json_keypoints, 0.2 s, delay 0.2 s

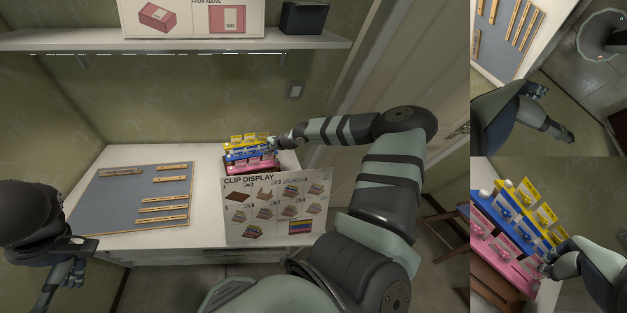R 541 -422 171, 9 -2 -100, 97 -24 9, 0, tips 13 31 104, 20 42 105, 4 43 105, -8 36 47. L 265 247 338, -71 44 -55, -62 0 79, 81, tips 13 10 103, 18 -89 104, 3 -90 105, -11 -90 102. Base. Head -26 47. Camera 126 -37 718, 61 -29 -73, -43 -90 0
{"right": {"points": [530.9, -419.0, 290.1, 531.7, -419.5, 169.7, 551.0, -424.3, 171.5], "thumb": [12.5, 31.4, 104.2], "index": [19.6, 41.7, 105.4], "middle": [4.4, 43.0, 104.7], "ring": [-8.2, 36.4, 47.1]}, "left": {"points": [349.7, 193.8, 403.7, 234.0, 246.9, 377.1, 296.1, 247.4, 298.0], "thumb": [12.6, 10.3, 103.3], "index": [17.7, -89.0, 104.3], "middle": [3.4, -89.5, 105.3], "ring": [-10.6, -90.1, 102.1]}, "base": [0.0, 0.0, 0.000], "head": [-0.449, 0.821]}

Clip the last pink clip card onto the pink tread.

{"right": {"points": [532.3, -426.5, 270.6, 533.0, -427.0, 150.2, 552.3, -431.7, 152.0], "thumb": [13.5, 39.3, 102.0], "index": [18.8, 39.8, 103.7], "middle": [4.7, 39.7, 103.0], "ring": [-8.2, 36.5, 47.1]}, "left": {"points": [350.0, 195.0, 403.4, 234.3, 248.1, 376.7, 296.4, 248.6, 297.6]}, "base": [0.0, 0.1, 0.000]}
